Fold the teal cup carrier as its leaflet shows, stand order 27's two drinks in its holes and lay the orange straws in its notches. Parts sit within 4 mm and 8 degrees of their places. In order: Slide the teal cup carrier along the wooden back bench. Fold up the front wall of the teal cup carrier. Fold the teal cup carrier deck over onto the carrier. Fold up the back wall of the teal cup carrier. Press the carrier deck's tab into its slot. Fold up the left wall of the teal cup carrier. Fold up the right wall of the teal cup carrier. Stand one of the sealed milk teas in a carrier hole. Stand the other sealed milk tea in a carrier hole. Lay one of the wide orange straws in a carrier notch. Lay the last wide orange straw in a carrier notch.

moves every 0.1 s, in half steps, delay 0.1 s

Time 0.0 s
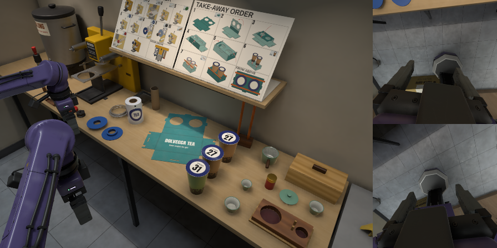C539 R435641339500600500560500420094e437614260 L393653432500600500560500420094e315621410

hold
B503500498
B511500493
B523500485
B535499476
B545499469
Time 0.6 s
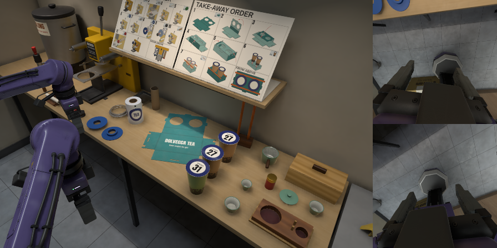C539 R439641340500600500558500418094e440614261 L400653433501600500558500418094e320621413

R507504501 L507502501 B554498463
L504500500 B562498460
L504500498 B568497455
R504500500 B572497453
B573497451
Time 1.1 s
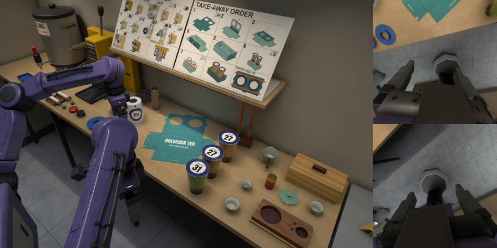C539 R469641341500600500546500411094e458615263 L444653439500600500546500411094e358621429

B573497452
B570497454
B566497456
B559498461
L497498499 B551498467
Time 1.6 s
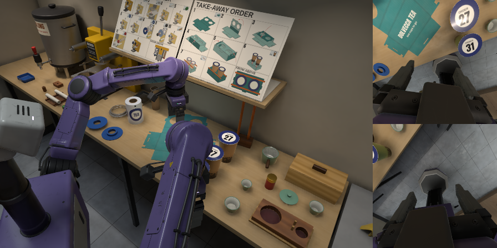C539 R505641338500600500531500405094e480614262 L496653439500600500531500405094e410620443

B541499473
B530499480
B518499488
R494498501 L492498502 B508499496
B502499505
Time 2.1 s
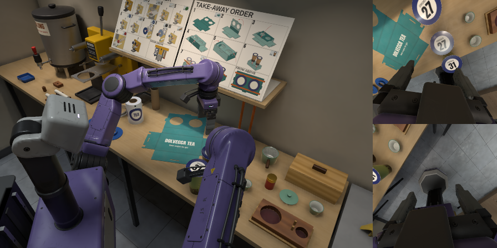C539 R522642335500600500524500403094e493614261 L520654436500600500524500403094e438620446

L494498501 B501499513
B502499522
L501500502 B504500531
B505500540
R499500503 B506500547
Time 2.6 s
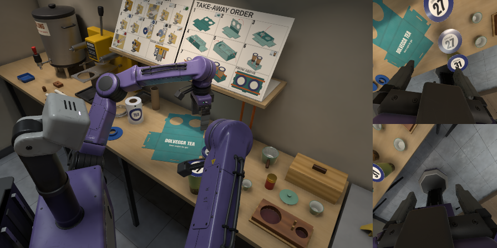C539 R522641342500600500530500405094e498614265 L513653443500600500530500405094e433621448

B507500554
L498500501 B508500561
B509500568
R501500502 B509500574
L498500501 B510500579
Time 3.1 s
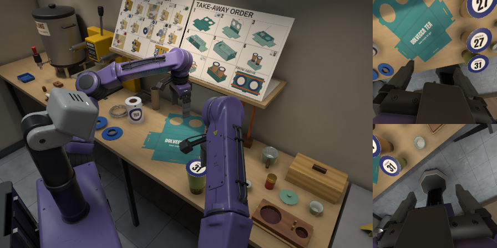C539 R521641365500600500549500413094e512614283 L492653462500600500549500413094e414621450

B511500584
B512500588
L498500501 B512500591
R498500501 B512500593
B512501594
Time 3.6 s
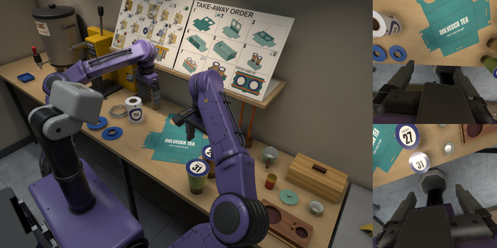C539 R513642396500600500572500430094e527614314 L457653480500600500572500430094e386621447

B512501595
B512501594
B511501592
B511501589
B511501586
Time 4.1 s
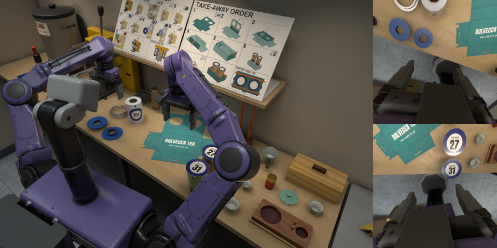C539 R493642425500600500590500456094e532614352 L414653488500600500590500456094e357621435

B511501581
B510500576
R502500499 L502500499 B509500570
B509500564
B508500558
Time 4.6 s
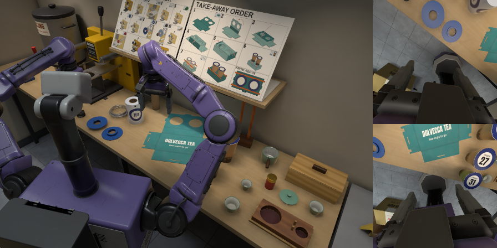C539 R471641444500600500598500481094e527614384 L378653484500600500598500481094e336621417

B507500550
L503500501 B505500541
B504500532
R504498498 B503500524
L503498501 B502500515
